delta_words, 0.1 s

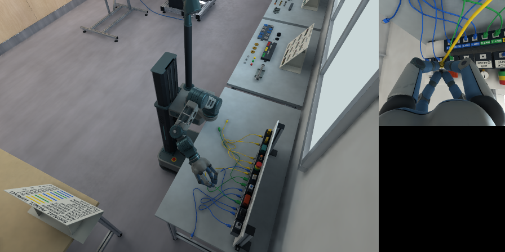R 113 1163 470, 56 58 -59, 80 -57 19, 15, tips 0 -19 157, 19 0 158, 0 15 154, -14 0 154. Base. Camera 1385, -1 81 59, 100 1 0

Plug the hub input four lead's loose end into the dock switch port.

R right 19 up 4 near 16 tipnear 2 ccw 9 tipright 3 close 15t500504498i493500497m500500500r500500500 B500500500
